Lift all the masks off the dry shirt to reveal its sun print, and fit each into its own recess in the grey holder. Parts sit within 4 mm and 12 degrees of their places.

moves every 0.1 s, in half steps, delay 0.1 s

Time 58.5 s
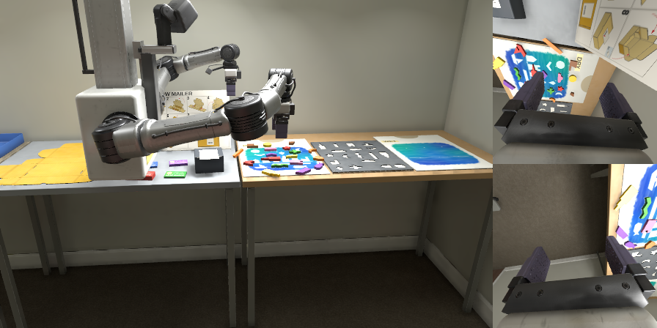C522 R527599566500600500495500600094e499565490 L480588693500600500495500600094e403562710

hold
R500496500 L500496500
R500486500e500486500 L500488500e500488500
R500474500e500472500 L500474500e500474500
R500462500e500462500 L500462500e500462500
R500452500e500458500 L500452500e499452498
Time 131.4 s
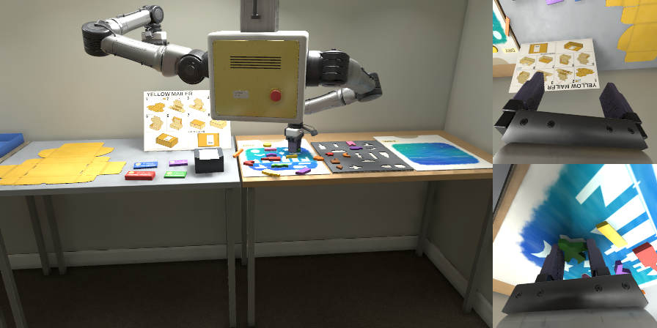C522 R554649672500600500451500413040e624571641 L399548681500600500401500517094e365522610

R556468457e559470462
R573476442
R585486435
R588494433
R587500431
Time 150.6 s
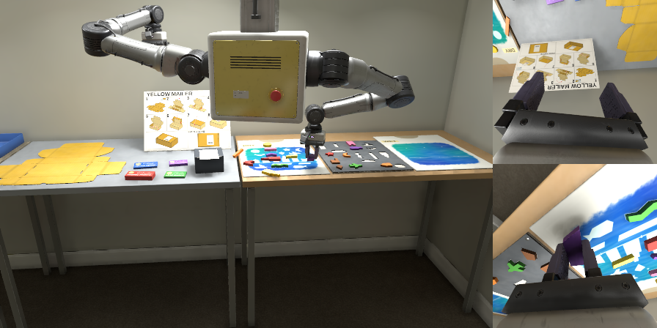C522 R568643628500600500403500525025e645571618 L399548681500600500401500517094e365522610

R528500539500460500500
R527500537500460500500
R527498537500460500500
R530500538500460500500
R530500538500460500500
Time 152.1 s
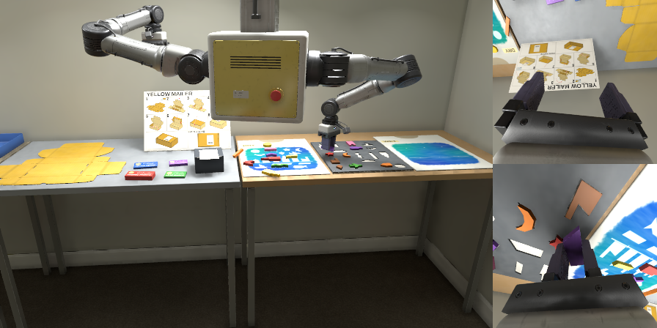C522 R590642657500600500430500429025e648554619 L399548681500600500401500517094e365522610

R529500536500460500500
R527500537502460499500e495486510
R530500538502462499500
R529498541500460500500
R530500538500460500500
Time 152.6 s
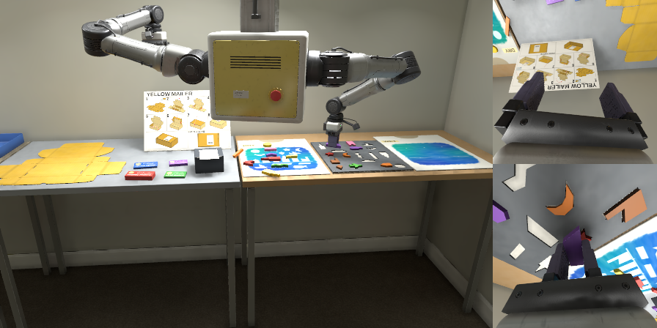C522 R598643667500600500462500407025e647550621 L399548681500600500401500517094e365522610

R527500537500460500500
R529502536500460500500
R526506536500460500500
R523510530502462499500
R516516523502468499500
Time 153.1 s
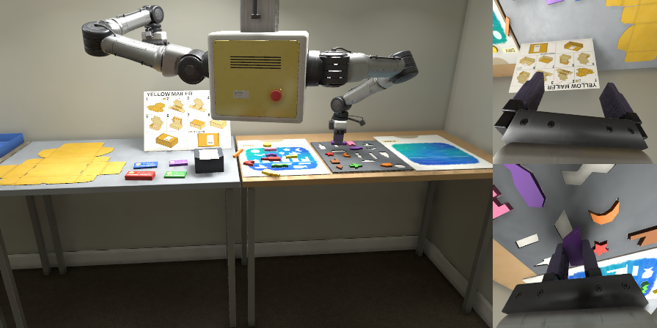C522 R605644677500600500497500400025e645551623 L399548681500600500401500517094e365522610

R511520514500476500500
R506522506e497520502
R502522503e499522498
R500520500e499520498
R500514500
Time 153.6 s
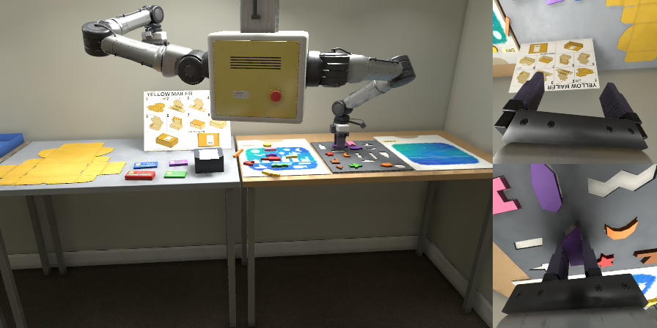C522 R607649679500600500508500400025e644555624 L399548681500600500401500517094e365522610

hold
hold
hold
R500506500500498500500
R500512500
R499514498
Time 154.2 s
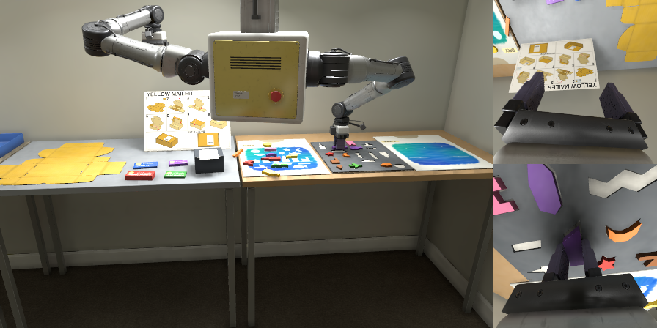C522 R607651679500600500509500400025e644557624 L399548681500600500401500517094e365522610

R499512498
R500510500
R500508500
hold
hold
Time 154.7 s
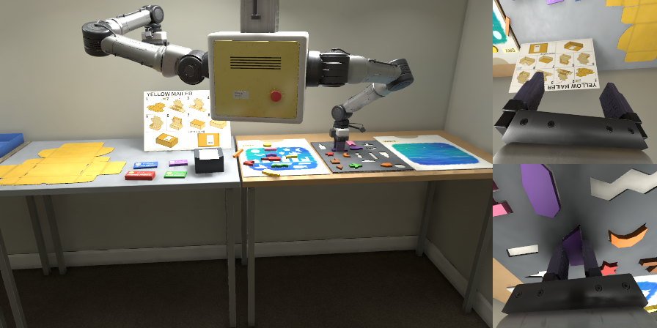C522 R607653679500600500509500400025e643558625 L399548681500600500401500517094e365522610

R500500500500500500510
R500500500500500500507
hold
hold
hold
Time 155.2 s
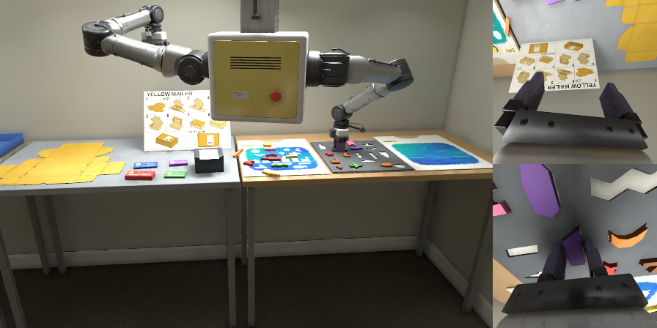C522 R607653679500600500509500400032e643558625 L399548681500600500401500517094e365522610

hold
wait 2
R500484500
R497468499
R482460494
R461462486500500500504
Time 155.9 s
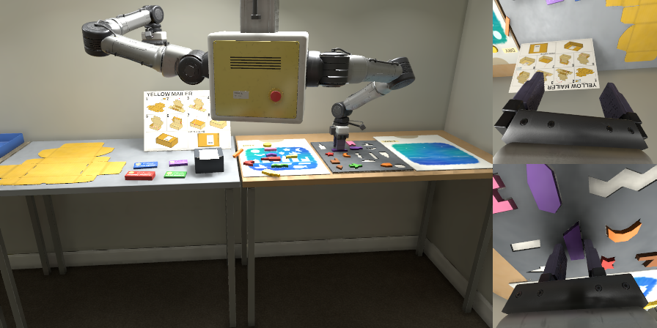C522 R606648678500600500509500400032e645555624 L399548681500600500401500517094e365522610

R437468477
R417478471e482486525
R405486466
R399494465
R398500463
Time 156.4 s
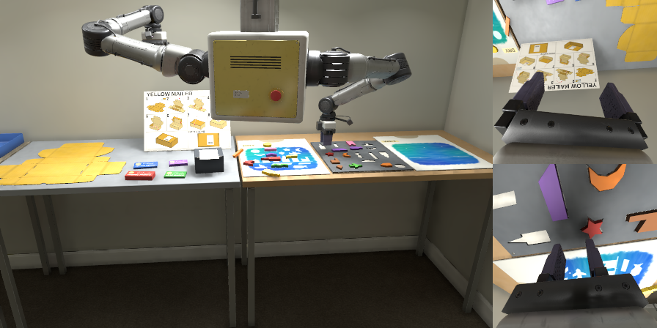C522 R584643671500600500509500400036e640553629 L399548681500600500401500517094e365522610

R397500461
R398500463
R398500463e443518548
R398500463e435518551
R398500463
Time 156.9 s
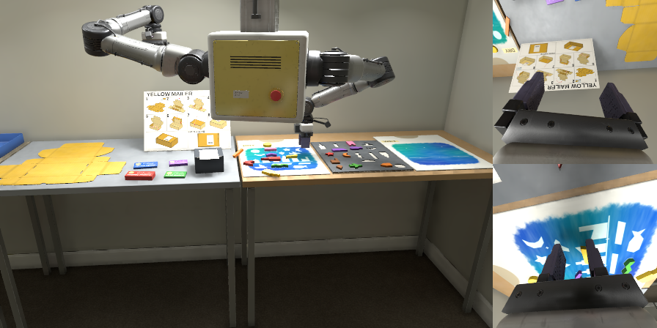C522 R558643661500600500509500400036e627558641 L399548681500600500401500517094e365522610

R398500463
R401502464
R406504468
R417508471
R440512478
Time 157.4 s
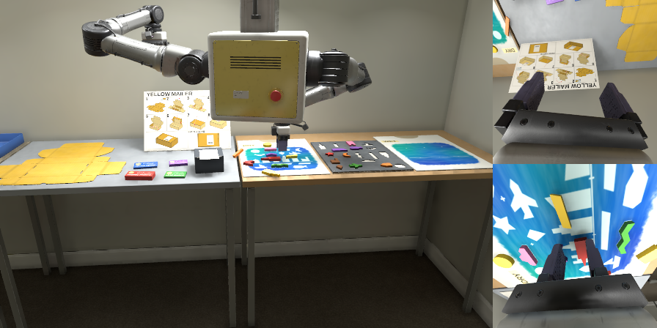C522 R535643653500600500509500400036e612564650 L399548681500600500401500517094e365522610

R461518486e461518512
R482522494e478512506
R496524498
R502520499
R502512499
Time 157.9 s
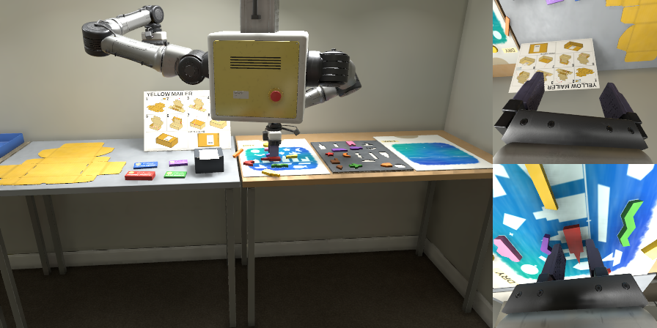C522 R528649650500600500509500400036e603570653 L399548681500600500401500517094e365522610

R501506502
hold
R500500500
hold
R500500500
R500510500
R498520501
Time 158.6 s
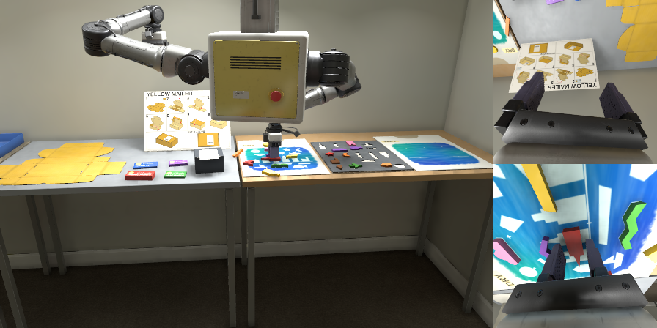C522 R528650651500600500509500400036e602570653 L399548681500600500401500517094e365522610

R498520501
R498514501
hold
R500502500
hold
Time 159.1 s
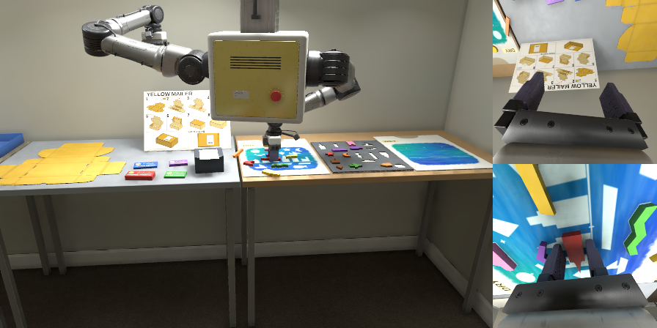C522 R527653651500600500509500400036e602573652 L399548681500600500401500517094e365522610

R500500500500500500485
hold
hold
hold
hold
hold
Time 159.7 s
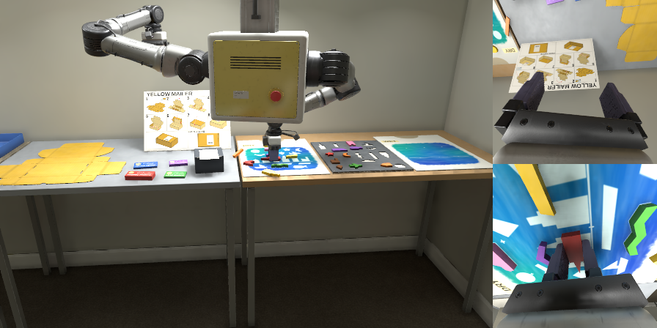C522 R527653651500600500509500400026e602573652 L399548681500600500401500517094e365522610

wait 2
R500484500500500500504
R503468501500502500500
R511460507500510500500
R523462514500518500500
R536468525500528500500
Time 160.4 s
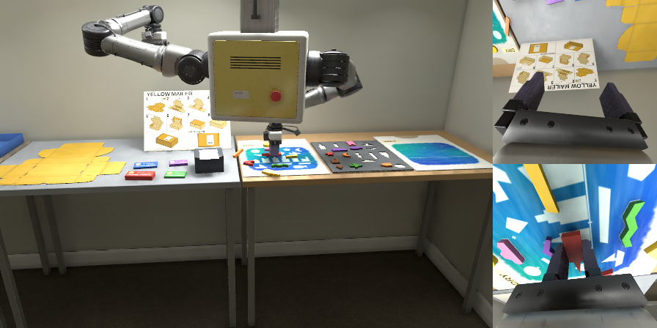C522 R530646652500600500502500400025e605568652 L399548681500600500401500517094e365522610

R546476533500536500500
R553486538499538498500
R556494539500538500500
R557498540500540500500e543486479
R559500539500540500500
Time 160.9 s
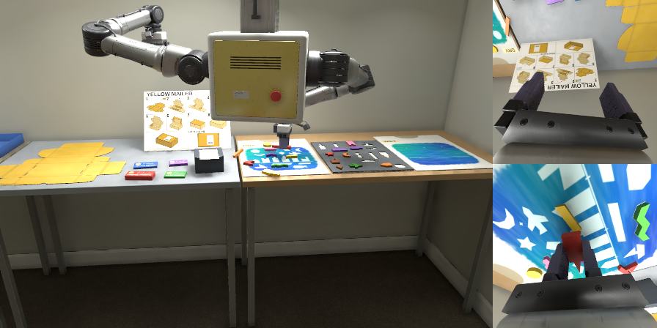C522 R542643660500600500472500404025e615566648 L399548681500600500401500517094e365522610

R557500540500538500500
R557500540500538500500
R556500539500538500500
R557500540500540500500
R557500540502540499500
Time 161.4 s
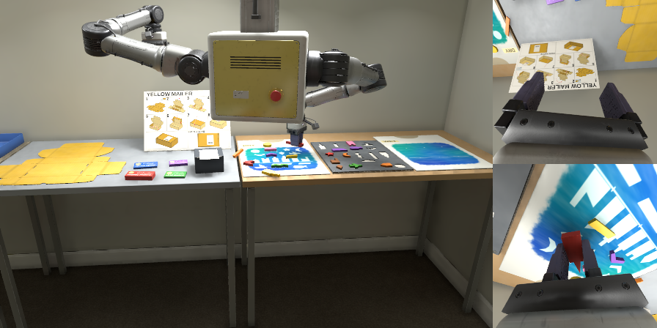C522 R558643672500600500437500422025e626564641 L399548681500600500401500517094e365522610

R557500540502538499500
R556500539500538500500
R557500540500538500500
R557500540500538500500
R557500540500538500500e513494490
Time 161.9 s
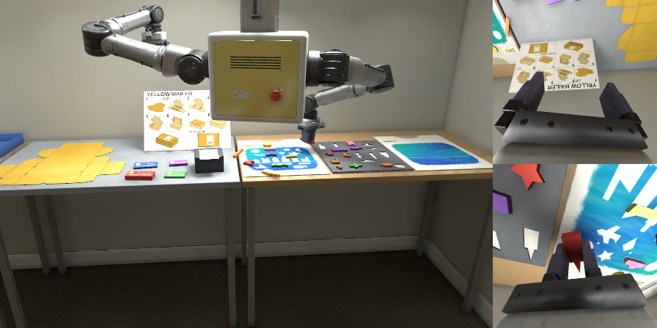C522 R573643682500600500414500448025e632564636 L399548681500600500401500517094e365522610

R557500540500540500500e511494491
R557502540502540499500e508498493
R552506536500538500500
R545510531500536500500
R532516523500530500500
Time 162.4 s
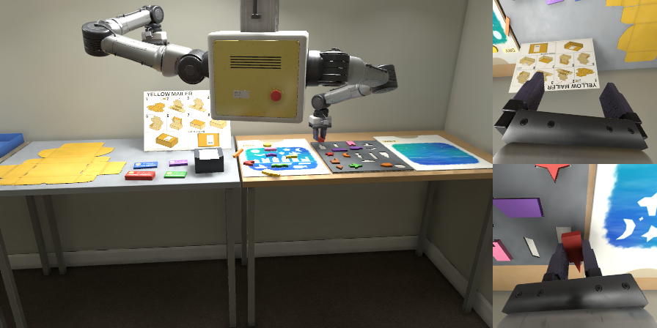C522 R586643691500600500403500478025e634563634 L399548681500600500401500517094e365522610

R521520515502522499500
R511522507502512499500
R504522502
R500520500
R498514501
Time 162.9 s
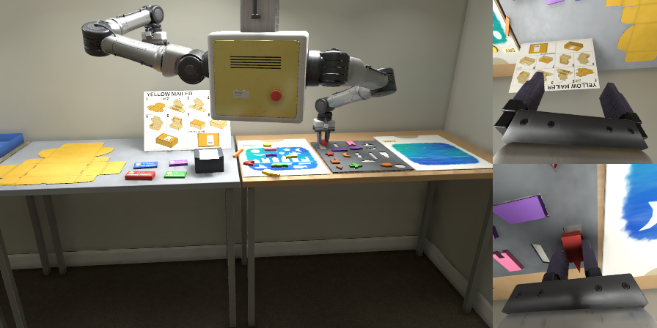C522 R590649694500600500400500492025e633567634 L399548681500600500401500517094e365522610

hold
hold
hold
R500506500
R500512500
R498516501
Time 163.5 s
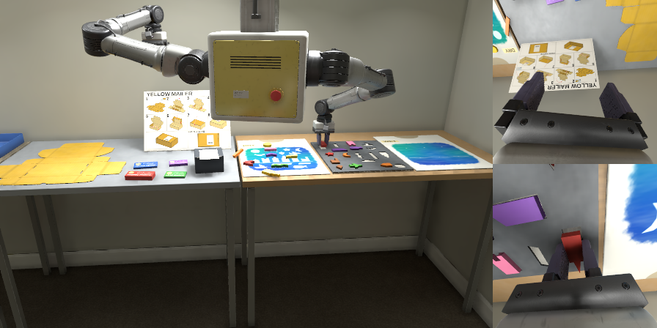C522 R590651694500600501400500491025e632568634 L399548681500600500401500517094e365522610

R500512500
R500510500
R500508500
R500504500
hold
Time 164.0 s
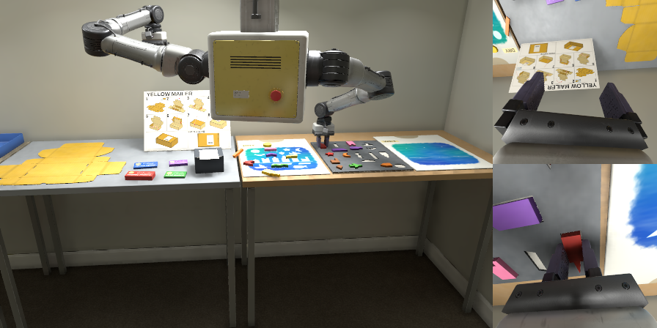C522 R590653694500600500400500491025e631570634 L399548681500600500401500517094e365522610

hold
R500502500498500501510
R500502500500500500507
hold
hold
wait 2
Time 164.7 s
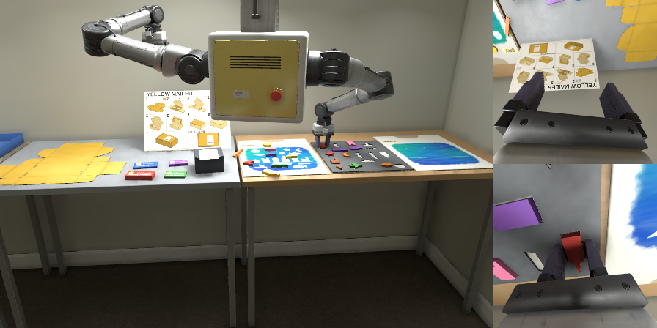C522 R590654694500600500400500491032e631570634 L399548681500600500401500517094e365522610

hold
hold
R500482500
R496466500500498500500e507476503
R480458502500492500500
R456462505498484501520
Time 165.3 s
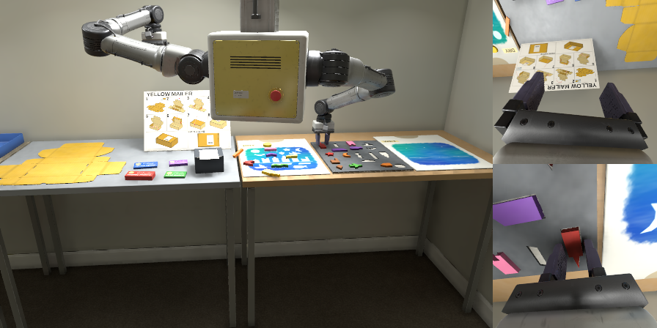C522 R589648694500600501401500489032e632566635 L399548681500600500401500517094e365522610

R424468506498474501500
R402476508500468500500
R389486509500466500500e438498549
R385494511500466500500e429500550
R384498509500466500500e423508546
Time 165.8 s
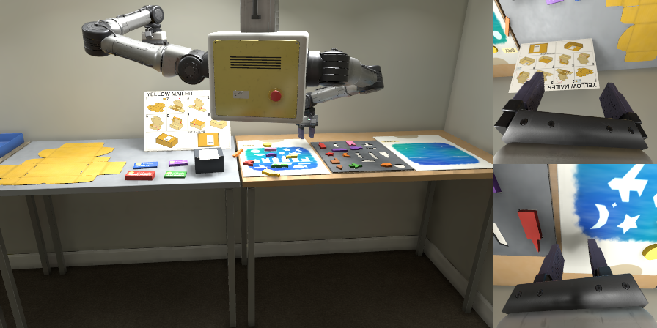C522 R564643697500600500407500463052e619565645 L399548681500600500401500517094e365522610

R384500509500466500500e418512542
R382502510500468500500e411508542
R382502510500468500500
R391502509500466500500
R405508506500466500500
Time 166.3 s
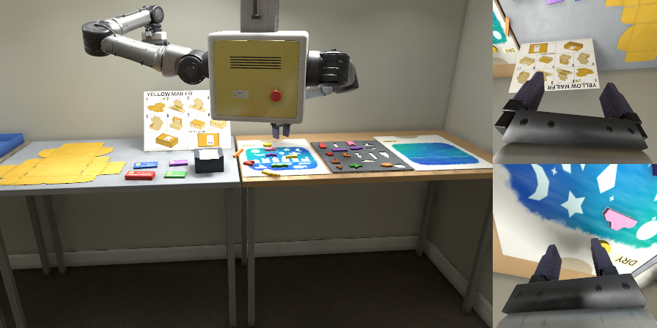C522 R537643699500600500421500439052e601567654 L399548681500600500401500517094e365522610

R430512505500474500500
R455516504501482502500
R480522502501490502500
R496524500
R501520502
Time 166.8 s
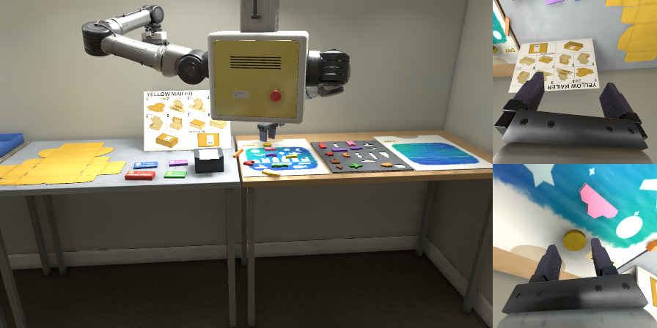C522 R523648700500600500433500426052e586572657 L399548681500600500401500517094e365522610

R500512500
R500506500
hold
hold
hold
R500510500
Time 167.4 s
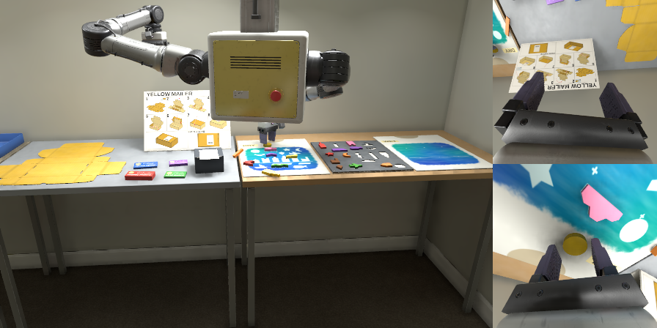C522 R523649700500600500433500426052e586573657 L399548681500600500401500517094e365522610

R500520500e491504501
R499522498
R500514500
hold
hold
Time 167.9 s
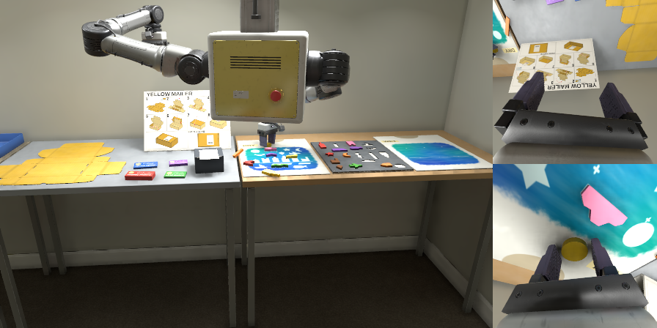C522 R523653700500600500433500426052e584574656 L399548681500600500401500517094e365522610

R500500500500500500485
hold
hold
hold
hold
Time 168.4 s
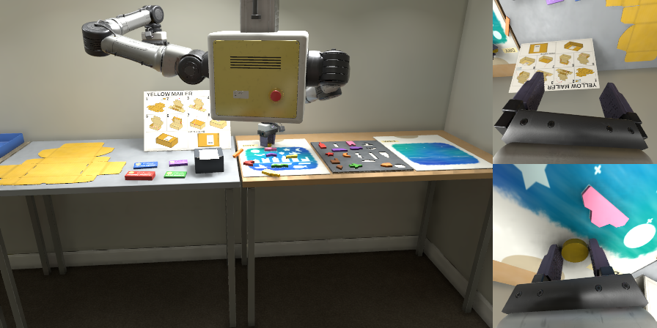C522 R523654700500600500433500426041e584574656 L399548681500600500401500517094e365522610

hold
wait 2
R500484500500500500504
R502468499
R519458493500498500500
R538462482
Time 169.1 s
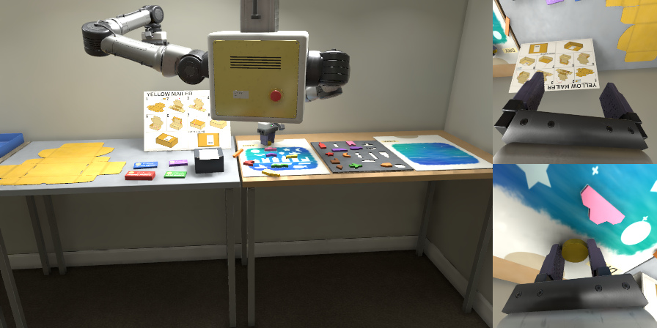C522 R524649700500600500433500426041e587571657 L399548681500600500401500517094e365522610

R563468469500496500500
R580476459499494498500
R593486453499494498500e596476470
R598494450500496500500e595478464
R598500450498496501500e595480457
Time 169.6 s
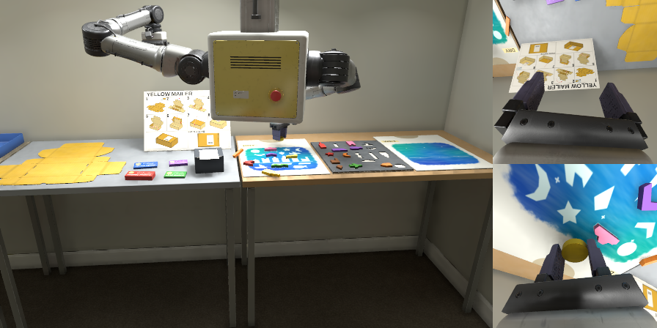C522 R543643691500600501436501423041e610565650 L399548681500600500401500517094e365522610

R598500450498494501500
R599500452499494498500
R599500452499496498500
R598502450500496500500
R598502450500494500500e577482430
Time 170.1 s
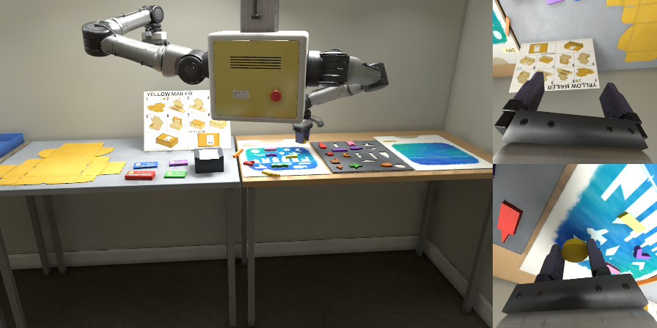C522 R568643678500600500440500420041e633562635 L399548681500600500401500517094e365522610

R598500450500494500500e570478430
R598500450500494500500e565480426
R598500450
R598500450497496499500
R599500452499496498500
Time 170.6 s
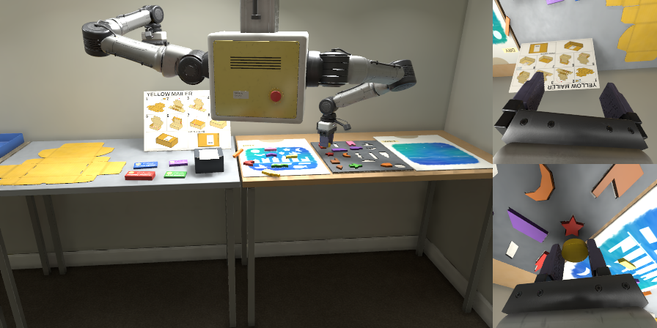C522 R594643664500600500443500418041e650557615 L399548681500600500401500517094e365522610

R598500453500494500500
R598500450500494500500e539480413
R598500450
R599500452500496500500
R598502450500494500500
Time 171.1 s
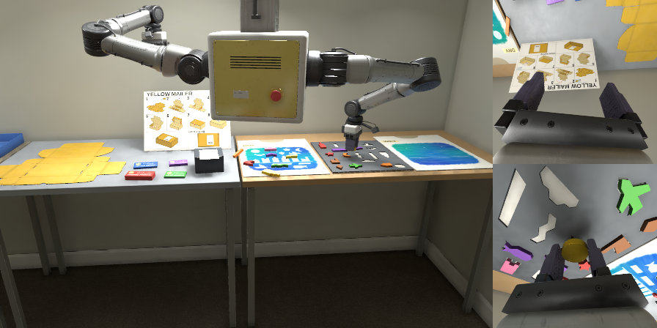C522 R620643651500600500447500415041e660553591 L399548681500600500401500517094e365522610

R598500450499494498500
R598500450499496498500
R598500453500496500500
R598502453500494500500
R590506455500494500500
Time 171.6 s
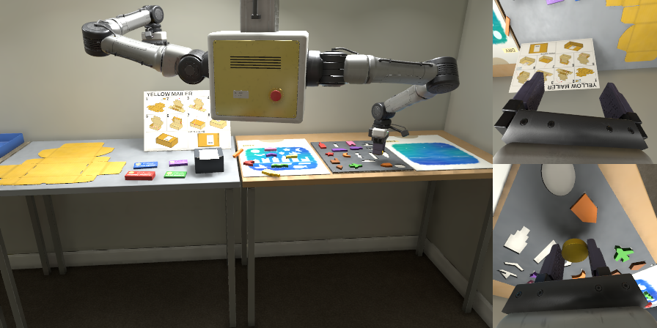C522 R646643638500600500451500413041e663551571 L399548681500600500401500517094e365522610

R580510459
R560516471500496500500
R538520482
R516522492
R505524497
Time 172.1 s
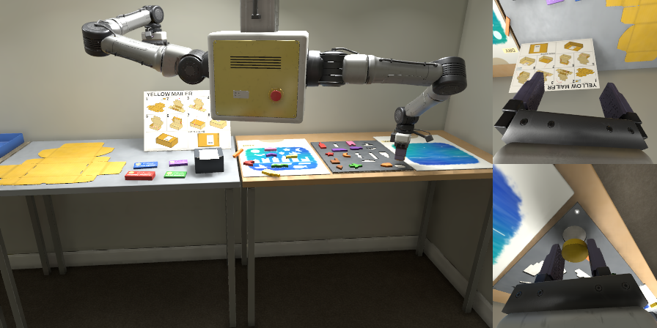C522 R662646630499600500454500411041e663551565 L399548681500600500401500517094e365522610

R500520500
R498512501
hold
R500502500
hold
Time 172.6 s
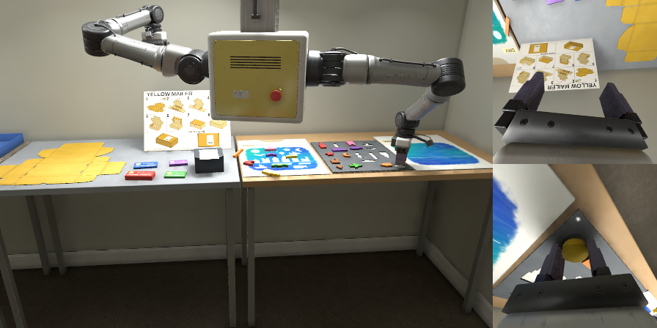C522 R662650630499600500454500411041e663551567 L399548681500600500401500517094e365522610

hold
R500506500
R500512500
R500514500
R500512500
R500510500
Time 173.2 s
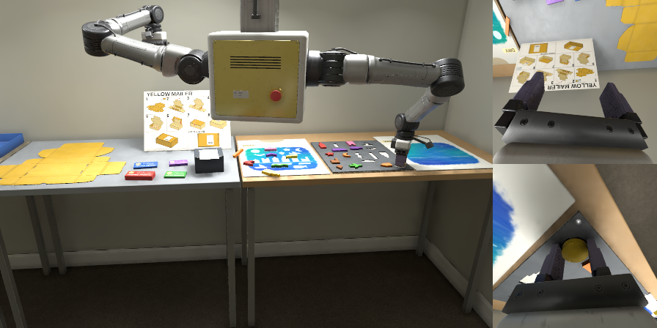C522 R662653630499600500454500411041e663552569 L399548681500600500401500517094e365522610

R500508500
hold
hold
R500500500500500500510
R500500500500500500508
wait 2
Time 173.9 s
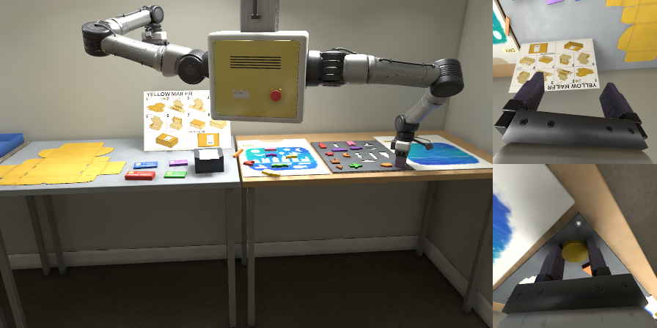C522 R662654630499600500454500411043e663553569 L399548681500600500401500517094e365522610

hold
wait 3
R500484500
R497468499
R479460496
R456462494500502500494
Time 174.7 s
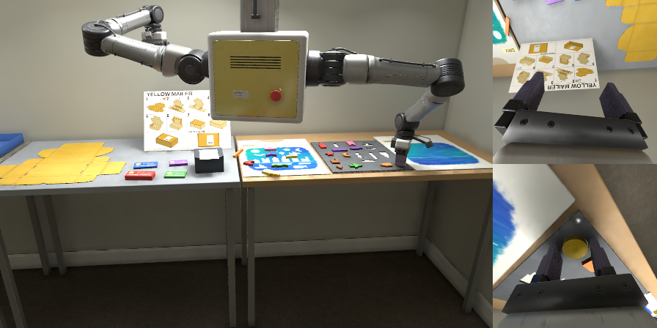C522 R661649630500600500454500411049e663551566 L399548681500600500401500517094e365522610

R427468491500504500500
R405476485500506500500
R392486483500506500500
R386494482500506500500
R383498484500504500500e503504533
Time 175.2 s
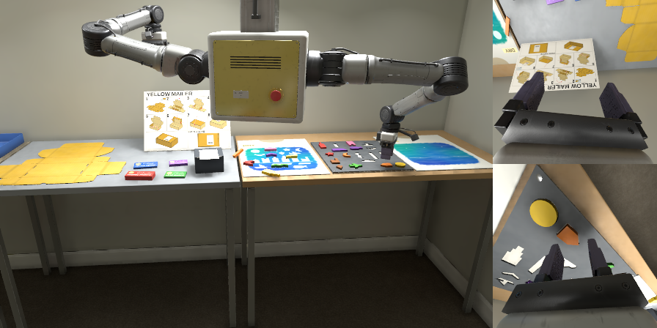C522 R639643627500600500451500413043e663551564 L399548681500600500401500517094e365522610

R383500484500504500500
R385500483500506500500
R383502480498506501500
R382500482499506503500
R383500484e483530592
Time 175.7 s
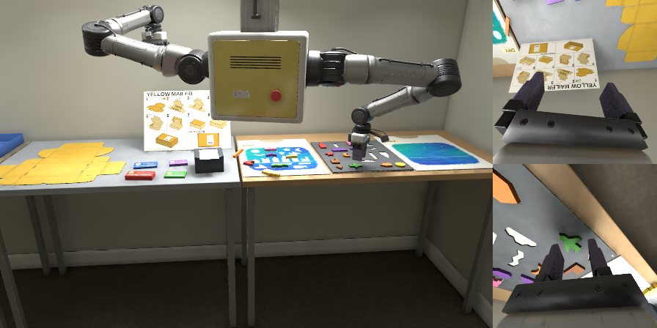C522 R609643622501600500447500415043e662555579 L399548681500600500401500517094e365522610

R385500483500504500500e476536603
R385500483500506500500e464546611
R382500482498506501500
R382500482498506501500
R383500484500506500500
